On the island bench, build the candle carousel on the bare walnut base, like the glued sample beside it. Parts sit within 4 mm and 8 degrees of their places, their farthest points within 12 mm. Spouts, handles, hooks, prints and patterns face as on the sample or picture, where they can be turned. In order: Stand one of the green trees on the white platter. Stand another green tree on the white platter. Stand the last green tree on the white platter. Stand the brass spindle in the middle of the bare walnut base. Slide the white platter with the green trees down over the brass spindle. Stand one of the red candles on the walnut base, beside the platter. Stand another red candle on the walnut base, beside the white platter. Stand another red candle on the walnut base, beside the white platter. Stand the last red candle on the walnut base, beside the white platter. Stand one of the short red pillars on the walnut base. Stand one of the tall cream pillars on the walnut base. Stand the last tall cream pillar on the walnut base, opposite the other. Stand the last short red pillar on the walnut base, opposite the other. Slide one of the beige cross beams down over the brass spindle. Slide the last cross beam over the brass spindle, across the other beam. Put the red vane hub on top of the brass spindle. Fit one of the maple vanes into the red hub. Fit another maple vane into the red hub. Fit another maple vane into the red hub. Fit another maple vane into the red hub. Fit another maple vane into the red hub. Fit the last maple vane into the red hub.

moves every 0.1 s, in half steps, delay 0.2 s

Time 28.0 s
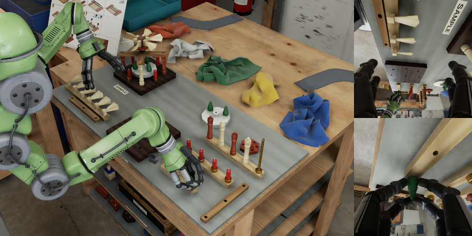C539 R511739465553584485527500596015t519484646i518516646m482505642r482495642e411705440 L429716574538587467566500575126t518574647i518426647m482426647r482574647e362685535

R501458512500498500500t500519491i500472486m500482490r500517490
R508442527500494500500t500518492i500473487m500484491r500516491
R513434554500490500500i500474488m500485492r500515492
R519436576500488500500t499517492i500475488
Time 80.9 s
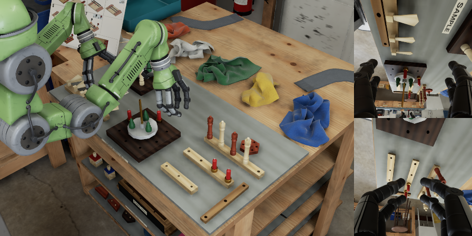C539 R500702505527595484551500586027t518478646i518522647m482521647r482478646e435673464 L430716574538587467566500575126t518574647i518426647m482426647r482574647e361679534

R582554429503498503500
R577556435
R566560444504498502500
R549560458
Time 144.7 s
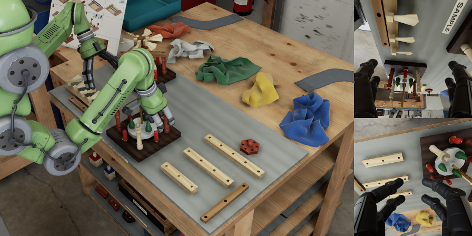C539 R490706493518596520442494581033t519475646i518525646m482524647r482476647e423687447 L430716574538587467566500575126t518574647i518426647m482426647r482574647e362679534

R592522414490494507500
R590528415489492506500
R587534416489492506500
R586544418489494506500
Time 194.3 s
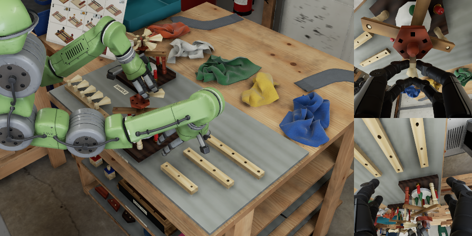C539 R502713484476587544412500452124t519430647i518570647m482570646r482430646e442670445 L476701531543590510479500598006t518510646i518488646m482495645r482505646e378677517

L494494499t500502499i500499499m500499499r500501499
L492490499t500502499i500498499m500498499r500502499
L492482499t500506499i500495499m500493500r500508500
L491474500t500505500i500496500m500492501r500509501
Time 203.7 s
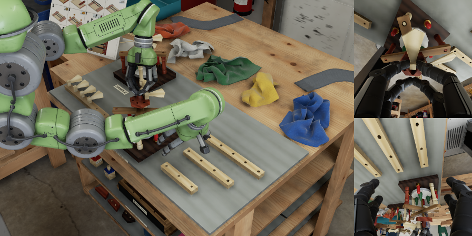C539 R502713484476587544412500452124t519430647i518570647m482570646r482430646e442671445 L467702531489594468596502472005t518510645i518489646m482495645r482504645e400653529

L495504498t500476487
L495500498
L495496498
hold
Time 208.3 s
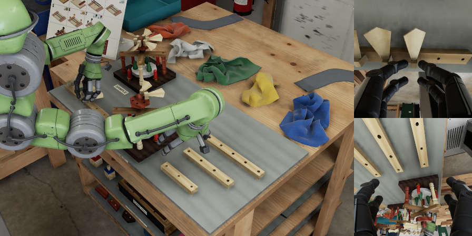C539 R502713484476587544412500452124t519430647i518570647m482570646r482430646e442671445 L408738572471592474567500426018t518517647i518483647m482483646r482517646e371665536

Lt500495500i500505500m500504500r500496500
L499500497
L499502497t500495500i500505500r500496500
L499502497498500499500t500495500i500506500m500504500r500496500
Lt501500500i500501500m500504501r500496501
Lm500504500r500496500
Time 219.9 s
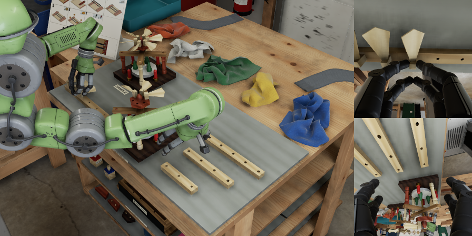C539 R502713484476587544412500452124t519430647i518570647m482570646r482430646e442670445 L399738582471592474567500426010t518512647i518486647m482494648r482507647e368665540

L498496499t500474485i500536477m500535475r500467476
L498492499
L498484499
L498478499
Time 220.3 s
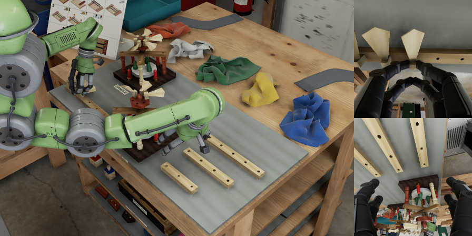C539 R502713484476587544412500452124t519430647i518570647m482570646r482430646e442670445 L399738582471592474567500426005t518510646i518488646m482496646r482505645e368665540

L503464499500494500500
L512448499500484500500
L530430500500466500500
L555418498500444500500
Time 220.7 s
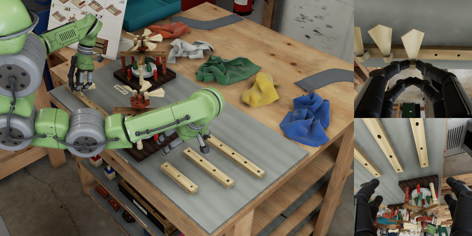C539 R502713484476587544412500452124t519430647i518570647m482570646r482430646e442670445 L400732581472592473570500428005t518510646i518488646m482496646r482505645e368661540

L577416490500426500500
L589422480500416500500
L594430471500414500500e517494505
Re502500501 L595434463500414500500e513502495
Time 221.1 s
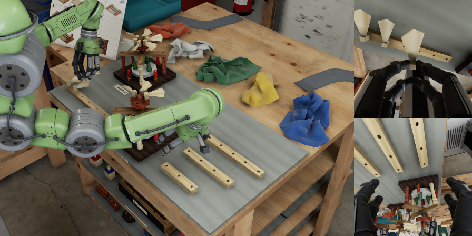C539 R502713484476587544412500452124t519430647i518570647m482570646r482430646e442670445 L413715580486592464593500463005t518510646i518488646m482496646r482505645e372655544

L594438454500412500500
Re502498501 L593442447501412498500e509526475
L591446437501412498500
L590450430500410500500
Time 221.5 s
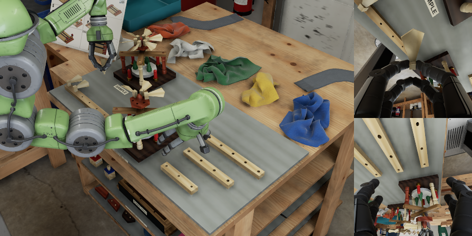C539 R502713484476587544412500452124t519430647i518570647m482570646r482430646e442671445 L432704574506593463599501517005t518510646i518488646m482496646r482505645e374657542

L585454422498410499500
Re502498501 L579458415498412499500e515538456
L569464403500412500500
L556472393500412500500
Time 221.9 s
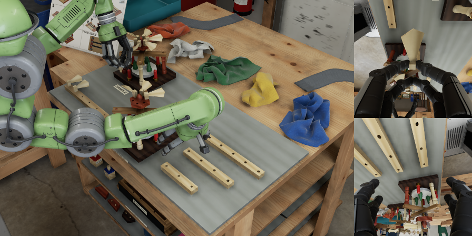C539 R502713484476587544412500452124t519430647i518570647m482570646r482430646e442670445 L454692558528593476564500577005t518510646i518488646m482496646r482505645e378667533

L536486393498412499500
L515502402498416499500
L498520425498432499500
L489536451498454499500
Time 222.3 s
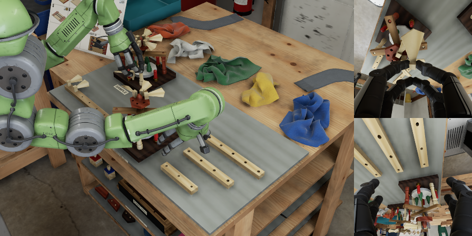C539 R502713484476587544412500452124t519430647i518570647m482570646r482430646e442670445 L464688540536593495515500599005t518510646i518488646m482496646r482505645e380672524

L488540477498474499500
L492530492
L496516500
L497508501
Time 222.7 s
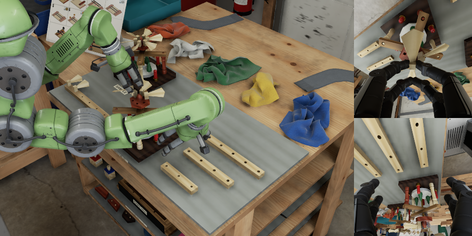C539 R502713484476587544412500452124t519430647i518570647m482570646r482430646e442670445 L464695529536593508478500597005t518510646i518488646m482496646r482505645e376679516

hold
hold
hold
hold
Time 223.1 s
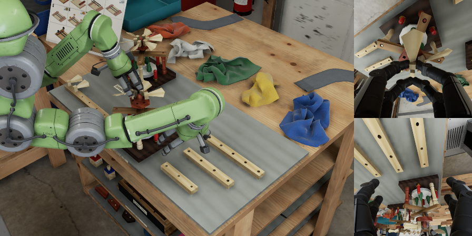C539 R502713484476587544412500452124t519430647i518570647m482570646r482430646e442670445 L464697529536593508478501597005t518510646i518488646m482496646r482505645e376679516

L496498500
L496498500500498500500
L496498500
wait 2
L497500501498502499500
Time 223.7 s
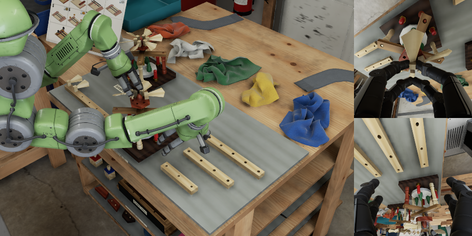C539 R502713484476587544412500452124t519430647i518570647m482570646r482430646e442670445 L463697529536593508477501597005t518510646i518488646m482496646r482505645e376679516

L497502503496504498500
L497504503496504498500
L497506501
L496508498498500499500
L496510498
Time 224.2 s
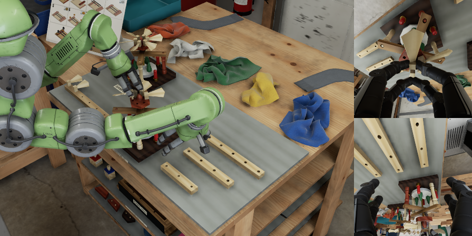C539 R502713484476587544412500452124t519430647i518570647m482570646r482430646e442670445 L463697529537593505479503598005t518510646i518488646m482496646r482505645e375680517

L496510500
L497510501
L497510501
L497510501
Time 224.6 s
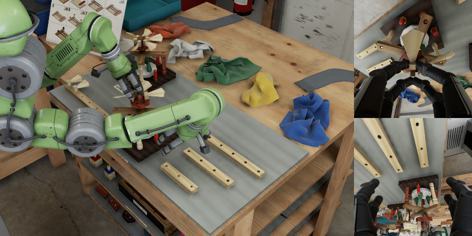C539 R502713484476587544412500452124t519430647i518570647m482570646r482430646e442670445 L463699529537593505479503598005t518510646i518488646m482496646r482505645e375681517

L497512501
L498514499
L498514499
L497518501
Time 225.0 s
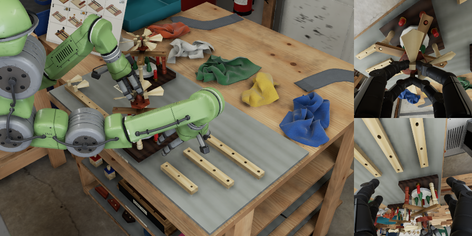C539 R502713484476587544412500452124t519430647i518570647m482570646r482430646e442670445 L463701529537593505479503598005t518510645i518488646m482496646r482505645e374682517

L497516501
L497508501
L498498499
L498496499
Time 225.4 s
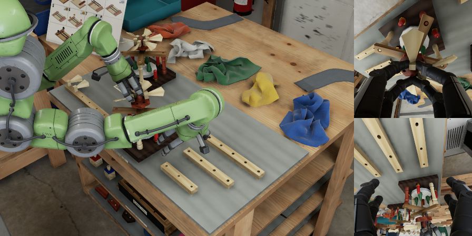C539 R502713484476587544412500452124t519430647i518570647m482570646r482430646e442670445 L463702529537593505479503598005t518510645i518488646m482496646r482505645e374682517

L498496499
L496496500
hold
hold
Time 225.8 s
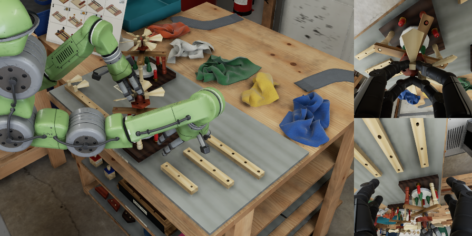C539 R503713484476587544412500452124t519430647i518570647m482570646r482430646e442670445 L464702529537593505479503598005t518510645i518488646m482496646r482505645e374682517

hold
L498498499501500503500t500479489i500531482m500530480r500471481
Lt500491496i500514494m500514493r500487494
L497496501501500503500t500501500i500500501m500500501r500500501
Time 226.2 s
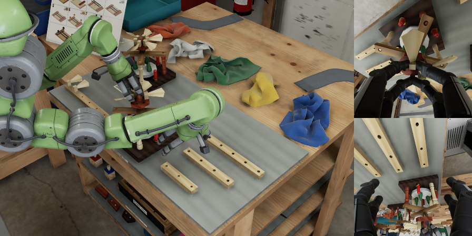C539 R502713484476587544412500452124t519430647i518570647m482570646r482430646e442670445 L463701529537593505479503598005t518510645i518488646m482496646r482505645e374682517

Li500499500m500499500r500501500
L496492500t500501500i500499500m500499500r500501500
L494488499t500501499i500498499m500499499r500501499
L494480499t500504499i500496499m500496499r500504499
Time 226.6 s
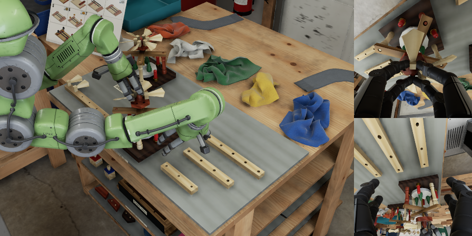C539 R502713484476587544412500452124t519430647i518570647m482570646r482430646e442670445 L463701529535594505479502598009t518512646i518487647m482494647r482507647e375681517

L494476504500502500500t500506500i500495500m500491500r500508500
L499474526500510500500t500505501
L502476555500524500500t500501501i500499501m500493501r500506501
L491488586500546500500i500501500
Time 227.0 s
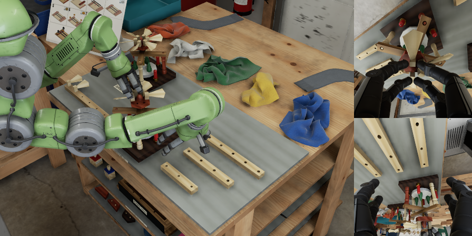C539 R502713484476587544412500452124t519430647i518570647m482570646r482430646e442670445 L463697529535594505480502598018t518517646i518482646m482489646r482512646e376679518

L473504606501566498500i500502500m500498500
L452518614501578498500
L438524610501584498500r500501500
L427528601502586496500
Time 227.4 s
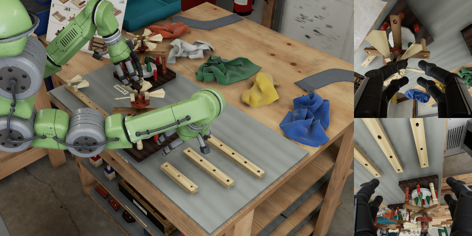C539 R503713484476587544412500452124t519430647i518570647m482570646r482430646e442670445 L461696544535594494509502600018t518517646i518482646m482484647r482516646e377676524

L422532592502588496500
L415534585501588498500
L411536579501588498500
L405540572501588498500
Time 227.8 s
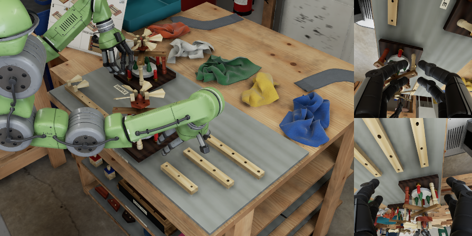C539 R502713484476587544412500452124t519430647i518570647m482570646r482430646e442670445 L445703568525593473570502571017t518517646i518483646m482483647r482517646e373668538

L402542564503588499500
L396544557503588499500
L395546550500588500500
L395550541500590500500
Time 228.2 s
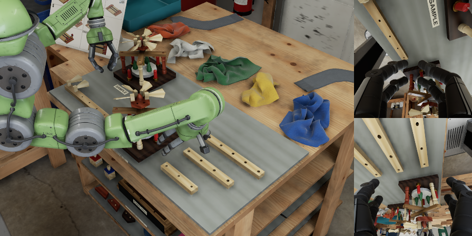C539 R502713484476587544412500452124t519430647i518570647m482570646r482430646e442670445 L427710580509592463597501524017t518516646i518483646m482483647r482517646e372659544

L396552533500588500500
L403556523502586501500
L416556513501578503500
L437558503501558503500
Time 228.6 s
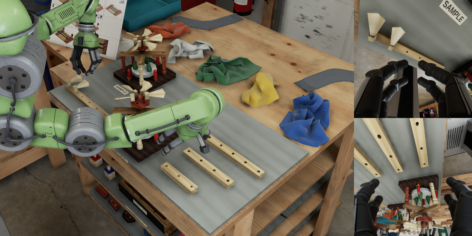C539 R502713484476587544412500452124t519430647i518570647m482570646r482430646e442670445 L403721590484592465590499457017t518516646i518483646m482483647r482517646e369653548

L457554499502538501500
L477546497500518500500
L492534499500506500500
L500522500
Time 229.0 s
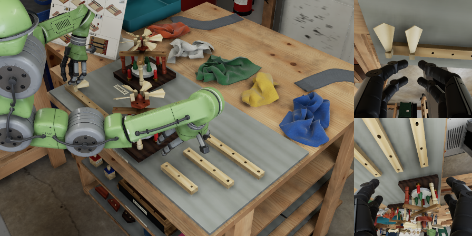C539 R502713484476587544412500452124t519430647i518570647m482570646r482430646e442670445 L391732591472592473570500428017t518516646i518483646m482483647r482517646e367657545

L500514500
L500506500
hold
hold
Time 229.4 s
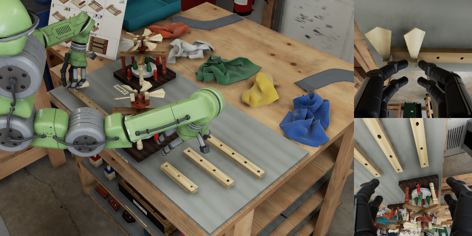C539 R502713484476587544412500452124t519430647i518570647m482570646r482430646e442670445 L390737592471592473568500426017t518516646i518483646m482483647r482517646e367659546

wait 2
L499500497
hold
L499500497
hold
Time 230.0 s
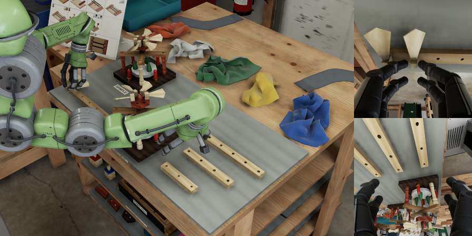C539 R502713484476587544412500452124t519430647i518570647m482570646r482430646e442670445 L390738591471592473568500426017t518516646i518483646m482483647r482517646e367660546

hold
L497500497t500496500i500504500m500505500r500496500
L497502497
Lt500496500i500505500m500505500r500496500
Lt500496500i500505500m500505500r500495500
Lt500498500i500500501m500505500
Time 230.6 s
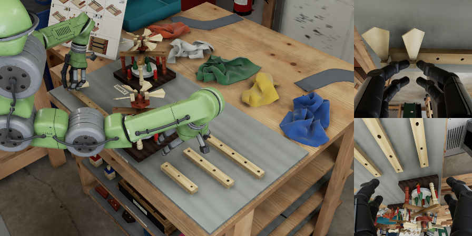C539 R502713484476587544412500452124t519430647i518570647m482570646r482430646e442670445 L390738591471592473568500426011t518513646i518486646m482487647r482514646e367660545

Lt500501500i500499500m500505500r500495500
Lm500505500r500495500
Li500500499m500505500r500495500
Lt500499500i500502500m500501500r500498500
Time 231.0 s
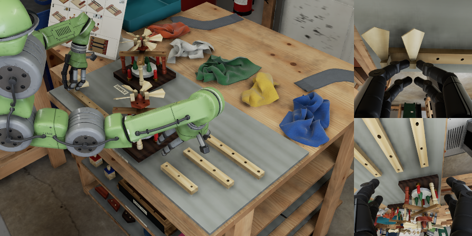C539 R502713484476587544412500452124t519430647i518570647m482570646r482430646e442670445 L390738591471592473568500426011t518513647i518486647m482493647r482509647e367660545

Lt500489496i500516494m500514493r500487493
Lt500498500i500503500m500502499r500497499
Lt500495498i500507497m500508496r500492497e501506498
L498492499t500486493i500521489m500522488r500479489
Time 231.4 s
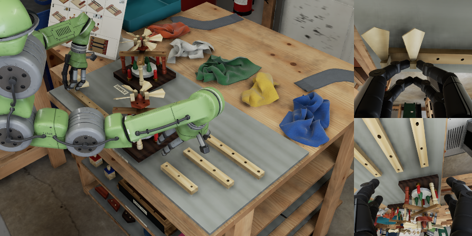C539 R502713484476587544412500452124t519430647i518570647m482570646r482430646e442670445 L390738591471592473568500426007t518512646i518488647m482495646r482506646e367660545

Re502500501 L499488497t500476487i500534479m500534477r500466478e499506497
L498480499t500474485i500536477m500536474r500464475e499500497
L499474497i500535478e499498497
Re502498501 L507462499500494500500e504494502
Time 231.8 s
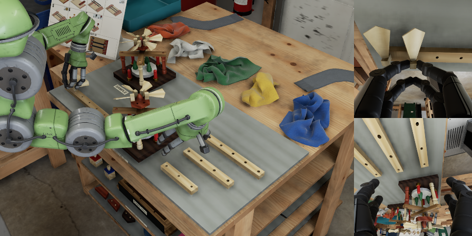C539 R502713484476587544412500452124t519430647i518570647m482570646r482430646e442670445 L390736591471592474568500426005t518511646i518489646m482496646r482505646e367661544

L520456500500484500500t500476486e508490508
L538448499500468500500e514484517
L553446495500452500500
L565446487500434500500
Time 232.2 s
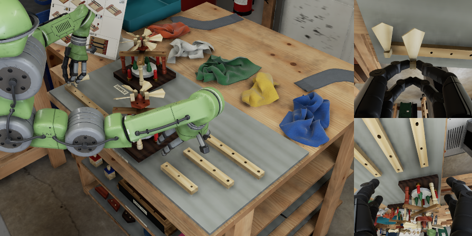C539 R502713484476587544412500452124t519430647i518570647m482570646r482430646e442670445 L393729591474592472573500432005t518510646i518489646m482496646r482505646e367660545

L572446481501420498500
L576446477501412498500e503498499
L575450469501412498500
L573452464501414498500e496510479
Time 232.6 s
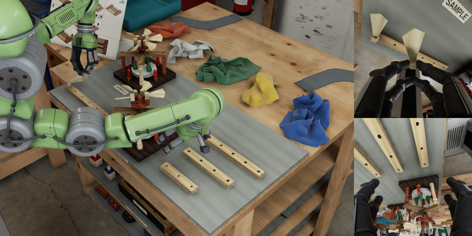C539 R502713484476587544412500452124t519430647i518570647m482570646r482430646e442670445 L410716588494593463599500483005t518510646i518489646m482496646r482505646e370657547

L572454460501412498500
L573454458500412500500
L571458453500412500500
L571458448500412500500
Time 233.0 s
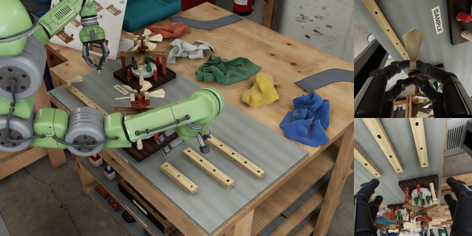C539 R502713484476587544412500452124t519430647i518570647m482570646r482430646e442669445 L425708581514593466593499536005t518510646i518489646m482496646r482505646e369660543

L570458446500412500500
L567458442500412500500
L567458438500412500500e516528463
L564462434500412500500
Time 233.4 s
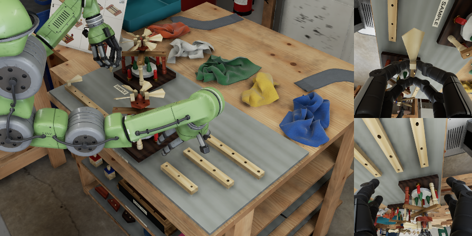C539 R502713484476587544412500452124t519430647i518570647m482570646r482430646e442670445 L440699571530593481555499584005t518510646i518489646m482496646r482505646e369672536

L561462431500410500500
L558464427500410500500
L554468421498412499500
L550474417498414499500
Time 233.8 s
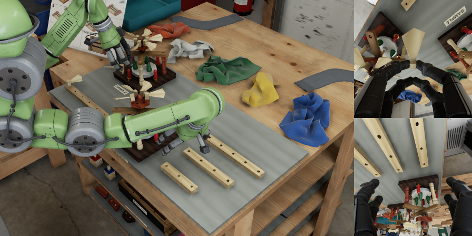C539 R502713484476587544412500452124t519430647i518570647m482570646r482430646e442670445 L454692558535594503494498600005t518510646i518489646m482496646r482505646e374676528

L544478415498412499500
Re502502501 L533488414498412499500e543460451
L521498417498414499500
L506514431498426499500
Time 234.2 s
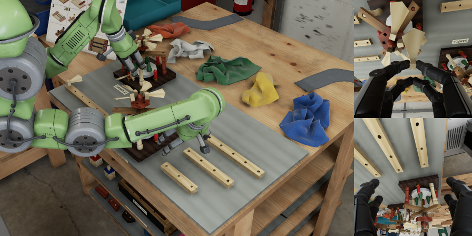C539 R502713484476587544412500452124t519430647i518570647m482570646r482430646e442670445 L465687541526594523437499577005t518510646i518489646m482496646r482505646e384673520

L496528446498440499500
L492534468497460501500
L492534483499474502500
L494530493500488500500
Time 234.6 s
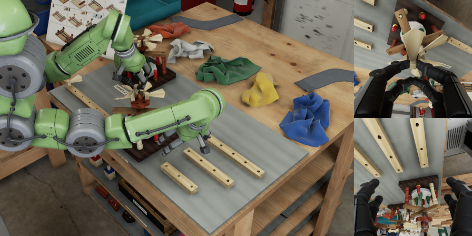C539 R502713484476587544412500452124t519430647i518570647m482570646r482430646e442670445 L466691528512594532408499538005t518510646i518489646m482496646r482505646e390668511

L496520498
L496510500
Le487466501
Le488464501
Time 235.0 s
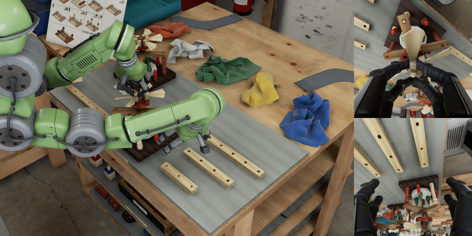C539 R502713484476587544412500452124t519430647i518570647m482570646r482430646e442670445 L466696527509594533405499531005t518510646i518489646m482496646r482505646e391671510

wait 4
L497498503
Le488462501
L496498500
hold
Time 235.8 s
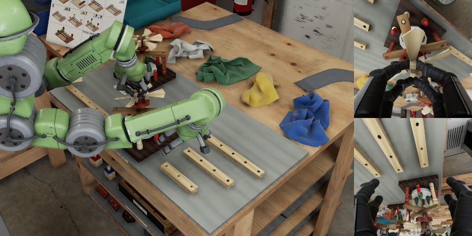C539 R502713484476587544412500452124t519430647i518570647m482570646r482430646e442670445 L466697527509594532405499531005t518510646i518489646m482496646r482505646e390672510

Le488462501
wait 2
L497500501
L498502504497498501500
L498504504
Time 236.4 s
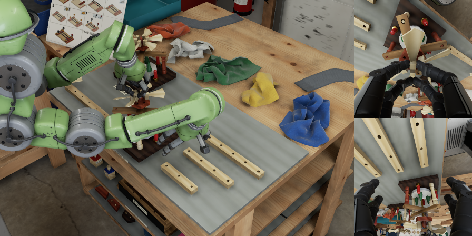C539 R502713484476587544412500452124t519430647i518570647m482570646r482430646e442670445 L466697527509594532405499531005t518510646i518489646m482496646r482505646e390672510

L497506501
Re502502501 L496508500e496498500
L496508500e495498502
L496508498e497500501
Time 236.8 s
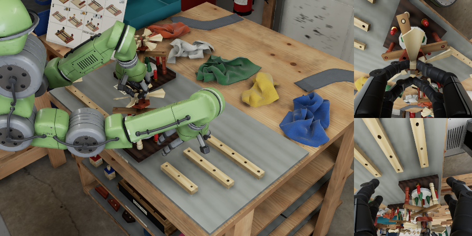C539 R502713484476587544412500452124t519430647i518570647m482570646r482430646e442670445 L466698527508595531405499530005t518510646i518489646m482496646r482505646e390672511

Re502502501 L496510498e497500501
L496510500
L496510500
L497512501
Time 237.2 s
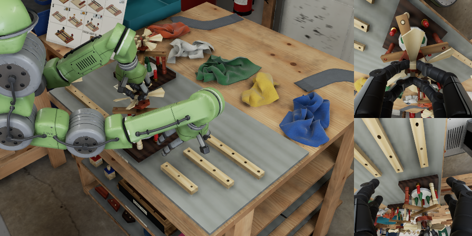C539 R502713484476587544412500452124t519430647i518570647m482570646r482430646e442670445 L466700527509595531405499530005t518510645i518489646m482496646r482505646e390671511

L497512501
L496516500
L496520500
hold
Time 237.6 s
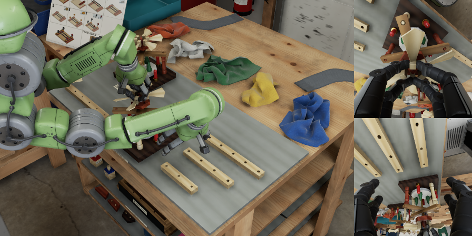C539 R502713484476587544412500452124t519430647i518570647m482570646r482430646e442670445 L466701527509594532405499530005t518510645i518489646m482496646r482505646e389672511

L497510503
L497498503
L497494503
hold
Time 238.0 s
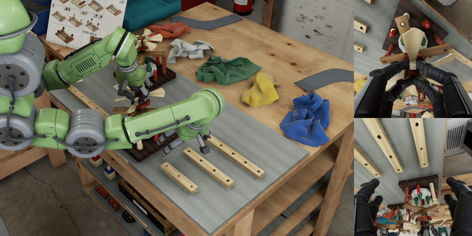C539 R502713484476587544412500452124t519430647i518570647m482570646r482430646e442671445 L466702527509595531405499530005t518510645i518489646m482496646r482505646e389673511

hold
hold
hold
hold
